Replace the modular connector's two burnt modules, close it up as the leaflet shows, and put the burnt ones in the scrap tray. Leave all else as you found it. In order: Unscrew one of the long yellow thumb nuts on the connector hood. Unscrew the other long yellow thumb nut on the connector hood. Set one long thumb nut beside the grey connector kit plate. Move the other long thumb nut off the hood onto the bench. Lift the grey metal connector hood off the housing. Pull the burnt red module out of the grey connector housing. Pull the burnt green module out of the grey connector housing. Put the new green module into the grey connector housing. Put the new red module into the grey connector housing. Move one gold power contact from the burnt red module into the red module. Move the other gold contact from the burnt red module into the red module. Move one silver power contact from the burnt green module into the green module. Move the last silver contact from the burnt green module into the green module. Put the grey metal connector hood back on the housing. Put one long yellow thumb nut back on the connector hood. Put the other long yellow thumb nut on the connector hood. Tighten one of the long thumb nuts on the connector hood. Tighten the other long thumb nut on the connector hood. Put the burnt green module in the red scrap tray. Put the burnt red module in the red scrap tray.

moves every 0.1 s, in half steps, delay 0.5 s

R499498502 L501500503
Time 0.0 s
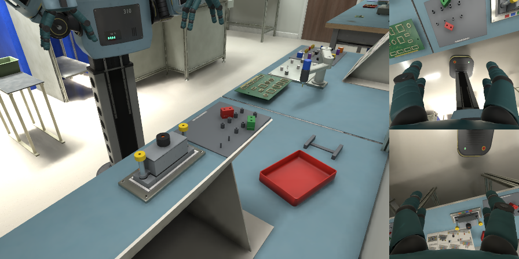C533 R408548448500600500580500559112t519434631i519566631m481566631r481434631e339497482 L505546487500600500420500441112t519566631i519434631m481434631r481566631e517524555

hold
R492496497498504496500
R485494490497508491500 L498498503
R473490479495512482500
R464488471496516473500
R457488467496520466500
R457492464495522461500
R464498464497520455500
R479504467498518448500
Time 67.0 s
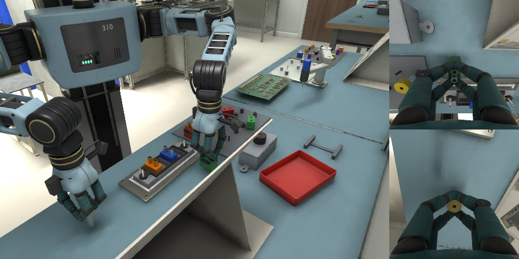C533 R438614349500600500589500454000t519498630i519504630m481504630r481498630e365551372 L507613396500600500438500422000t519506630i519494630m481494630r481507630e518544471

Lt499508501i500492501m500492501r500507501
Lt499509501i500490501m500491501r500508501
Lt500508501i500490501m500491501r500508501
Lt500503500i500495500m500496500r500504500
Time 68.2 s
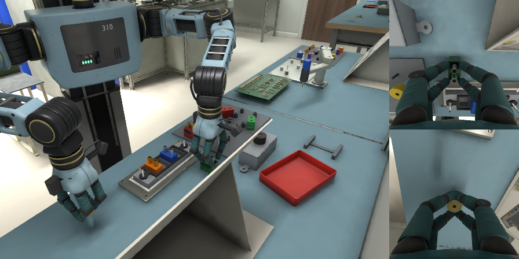C533 R438614349500600500589500454000t519498630i519504630m481504630r481498630e365551372 L507615396500600501437501422016t518516631i519484631m481484631r481516631e517545470

L558482589511478517500
L572490611514472522500
L582494625515468524500
L585496632514466526500
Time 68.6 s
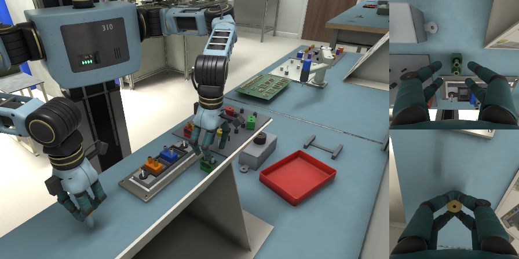C533 R438614349500600500589500454000t519498630i519504630m481504630r481498630e365551372 L508607399499600502439501420052t518535631i519467631m481467631r481533631e519542473

L585498632513466528500e526512604
L584500631513466528500e518510596
L579510623511468527500e510516582
L572524611508472524500e505518568
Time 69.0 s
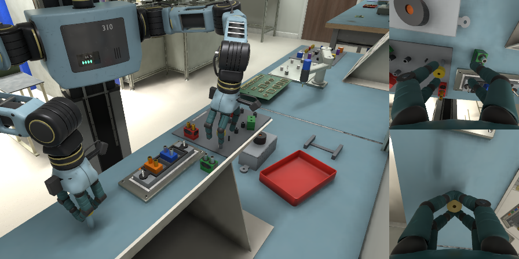C533 R438614349500600500589500454000t519497630i519504630m481504630r481498630e365551372 L519605416486599508453500412055t518536631i519465631m481465631r481536631e527542489

L554532584507480519500
L536530558504486512500
R497500501 L518520531
hold
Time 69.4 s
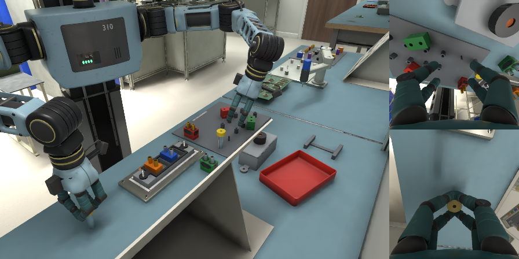C533 R438614350500600500589500454000t519498630i519504630m481504630r481498629e365551372 L534605439468594509472499404055t518536631i519464631m481464631r481536631e531545508

hold
hold
hold
hold
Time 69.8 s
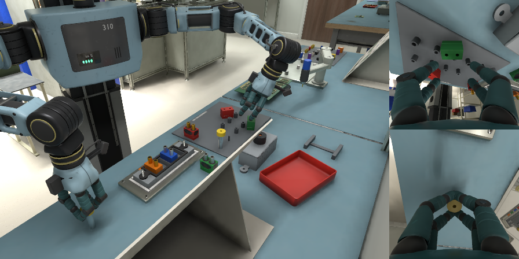C533 R438614350500600500589500454000t519498630i519504630m481504630r481498630e365551372 L542610451458591507482499402055t518536631i519464631m481464631r481536631e531547515

L496498499
hold
L496498499
hold
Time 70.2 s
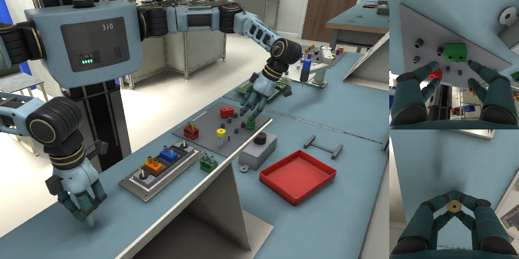C533 R438614350500600500589500454000t519497630i519504630m481504630r481498629e365551372 L542610451458591507482500402055t518536631i519464631m481464631r481536631e531547515

hold
L497510501502500501500
L497522498
L497528498
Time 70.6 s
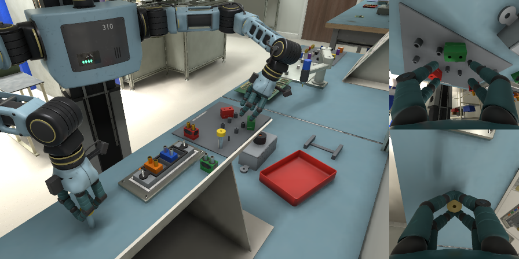C533 R438614350500600500589500454000t519497630i519504630m481504630r481498629e365551372 L542610451458591507482500402055t518536631i519464631m481464631r481536631e531547515

L497526501t500495500i500505500m500505500r500495500
L497518501
L499512502t500495500i500505500m500505500r500495500
L497506501t500495500i500505500m500505500r500495500
Lt500499500i500501500m500501500r500499500
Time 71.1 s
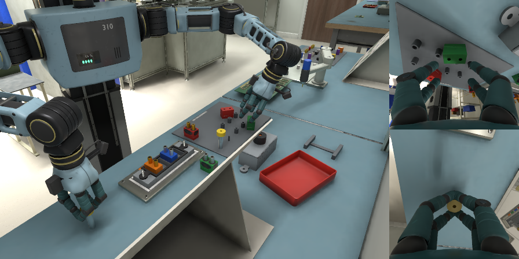C533 R438614350500600500589500454000t519497630i519504630m481504630r481498629e365551372 L542614451458590508482501402055t518536631i519465631m481465631r481536631e531548514

Lt500494499i500510498m500510498r500490498
Lt500486496i500522494m500522494r500478494
L499498502t500478493i500532488m500532488r500469488
L499496502500498500500t500481494i500528490m500522491r500479492
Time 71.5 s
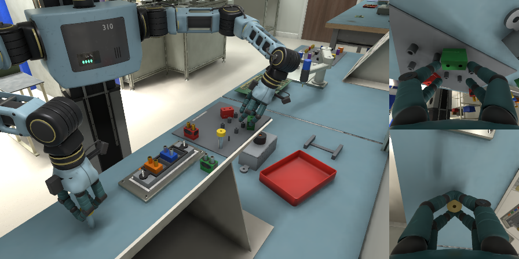C533 R438614350500600500589500454000t519497630i519504630m481504630r481498629e365551372 L542616451458590508482501402044t518530631i519470631m481470631r481530631e531549513

L499486502t500487497i500521494m500502499r500498500
L497472501t500492498i500515496m500491504r500508504
L497448501t500495499i500511497m500488504r500512504
L497424501t500496500i500508499m500488504r500512504
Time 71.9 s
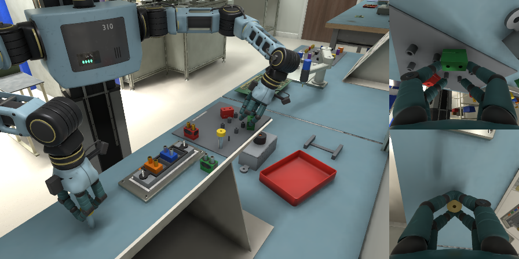C533 R438614350500600500589500454000t519497630i519504630m481504630r481498629e365551372 L542616451458590508482501402038t518527630i519473631m481494625r481507624e531549513

L496406499t500497500i500505499m500490503r500510503
L491402496500498500500t500498500i500503499m500492502r500508502
L472418481500490500500i500502500m500494501r500506501
L450438464500480500500t500499500m500495501r500505501
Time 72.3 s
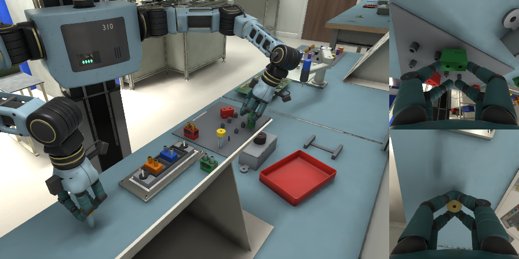C533 R438614350500600500589500454000t519497630i519504630m481504630r481498629e365551372 L542612451458590508483501401039t518527630i519472631m481487627r481513627e531548514

L419464438500466500500t500497499i500506499m500501500r500500499e500486486
L396482418500456500500t500493498i500512497m500507498r500493498e499484480
L380494405499450502500t500490497i500517495m500513496r500488496
L374498401499446502500t500490498
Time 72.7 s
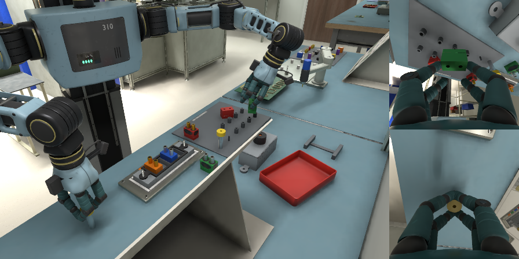C533 R438614350500600500589500454000t519497630i519504630m481504630r481498629e365551372 L539595449458591506487500401041t518528631i519471631m481476630r481524630e531544516

L372500400499444502500t500490498i500516496m500506498r500494498
L372500400499444502500t500492499i500512498m500498501r500501501
L372500400499444502500t500494500i500509499m500494503r500505503e490482428
L372498400497444501500t500495500i500507499m500492503r500507503e482472418
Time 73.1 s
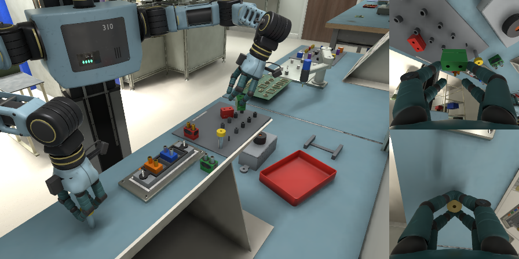C533 R438614350500600500589500454000t519497630i519504630m481504630r481498629e365551372 L521591434459591495513500401039t518527630i519472631m481484628r481517628e530541513

L372498400497444501500t500497500i500506499m500493502r500507502
L375500402496446502500i500505499m500495501
L386508412496450502500m500496501r500504501
L403518425497458501500t500498499i500504499
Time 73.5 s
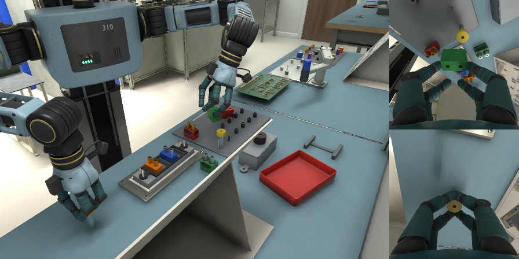C533 R438614350500600500589500454000t519497630i519504630m481504630r481498629e365551372 L502591417462591484542501409040t518527631i519472631m481485628r481516628e530539503

L434540448497470501500m500497500r500503500
L460556471497482501500i500504499m500498500r500502500
L482556488t500497500i500505499m500499500r500501500
L495544497497496501500t500494499i500509498m500505499r500495499
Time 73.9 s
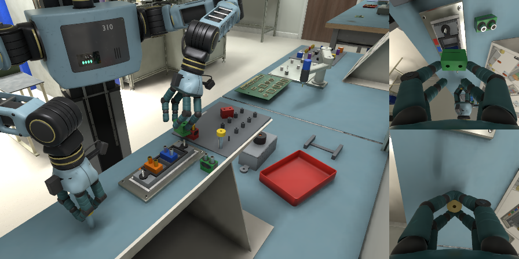C533 R438614349500600500589500454000t519497630i519504630m481504630r481498629e365551372 L480592399470591472569501428040t518528631i519471631m481478630r481522630e524534486

L499524502t500490498i500514497m500510498r500490498
Lt500490498i500516496m500511497r500489497
L499502502t500493499i500512498m500505499r500496499
Lt500495499i500510498m500498500r500502500
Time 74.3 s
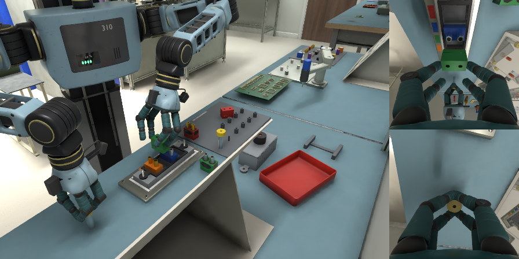C533 R438614349500600500589500454000t519497630i519504630m481504630r481498629e365551372 L471600392474591468578501438041t518528631i519471631m481475631r481525630e520535477

Lt500496500i500507499m500494502r500506502
Lt500497500i500506499m500493502r500506502
Li500505499r500506501
L501498503t500497499i500504499m500496501r500504501
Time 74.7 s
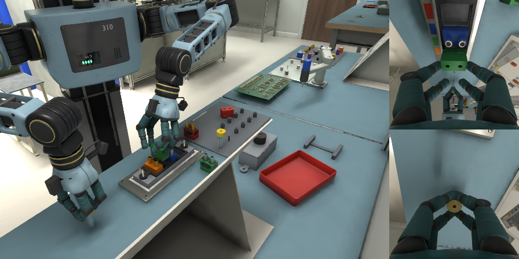C533 R438614349500600500589500454000t519497630i519504630m481504630r481498629e365551372 L471603391474591467579500439039t518527631i519472631m481485628r481515628e520536476

L502498504m500497500r500503500
Lt500498499
Li500504499m500498500r500502500
Lt500496499i500506499m500501500r500499500
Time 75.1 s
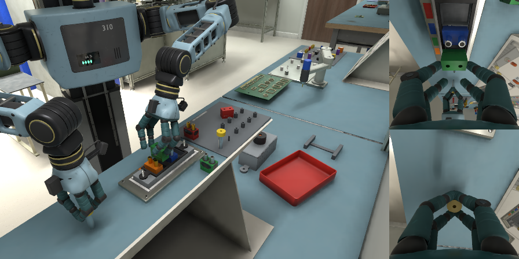C533 R438614349500600500589500454000t519497630i519504630m481504630r481498629e365551372 L471604391474591467579500439040t518528632i519472631m481479630r481522630e520536476

Lt500493499i500511498m500506499r500494499
Lt500490498i500516496m500511497r500489497
L499502502501500498500
L498508499505500496500t500493498i500512497m500503499r500497499
